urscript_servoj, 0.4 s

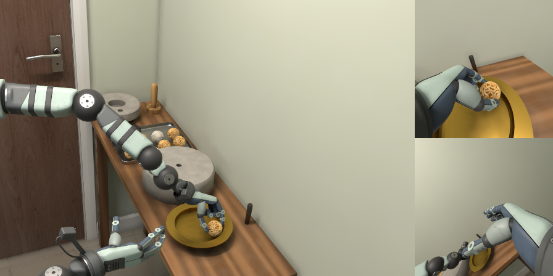R joints 141 59 -5 121 -53 6 3, 515 -218 290, 32 95 5, 95 -31 -3, 81, tips 13 -10 103, 18 89 104, 3 90 105, -11 90 102. L joints 93 4 43 53 20 12 16, 730 41 54, 32 -53 -79, -87 -50 -1, 28, tips 13 -10 104, 13 -64 105, 5 -38 56, -8 -35 49. Torso joints 675. Base. Camera 520 -959 974, 14 84 -52, 99 -10 9
servoj([2.4676, 1.0244, -0.0821, 2.1084, -0.9314, 0.1101, 0.0511]) # right
rq_move(0) # right
set_thumb([0.013, -0.010, 0.103]) # right
set_index([0.018, 0.089, 0.104]) # right
set_middle([0.003, 0.090, 0.105]) # right
set_ring([-0.011, 0.090, 0.102]) # right
servoj([1.6311, 0.0612, 0.7581, 0.9187, 0.3499, 0.2159, 0.2822]) # left
rq_move(168) # left
set_thumb([0.013, -0.010, 0.104]) # left
set_index([0.013, -0.064, 0.105]) # left
set_middle([0.005, -0.038, 0.056]) # left
set_ring([-0.008, -0.035, 0.049]) # left
set_torso([0.675])
set_base([0.000, 0.000, 0.0000])

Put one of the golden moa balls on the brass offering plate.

servoj([1.6270, 0.0628, 0.7558, 0.9196, 0.3454, 0.2191, 0.2814]) # left
rq_move(163) # left
set_thumb([0.012, -0.009, 0.104]) # left
set_index([0.013, -0.065, 0.105]) # left
set_ring([-0.008, -0.034, 0.050]) # left
set_base([0.000, 0.000, -0.0002])
